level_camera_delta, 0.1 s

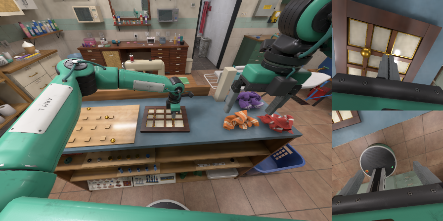R 239 217 235, 0 100 0, 100 0 -6, 110. L 45 488 465, 0 100 0, 7 0 -100, 2. Base. Camera 531, 0 69 73, 100 0 0

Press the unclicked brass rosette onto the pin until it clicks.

R500500502 L494473499500500500532 B500500500
